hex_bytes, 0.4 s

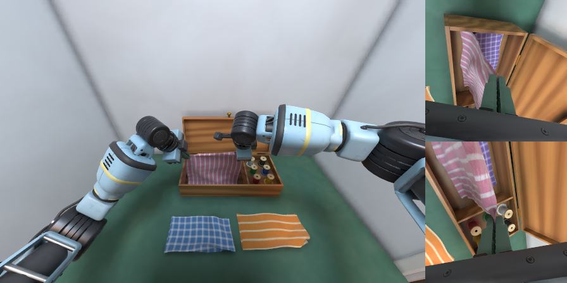R 118 395 424, 14 88 44, 0 -45 89, 2. L -108 402 420, 28 86 43, 1 -45 89, 2. Base. Head 0 38. Camera 608, 0 62 79, 100 0 0

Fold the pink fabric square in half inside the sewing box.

82F8A99138198027FDFFF84B8CB90A81D7FD7F8FFF800800800800800
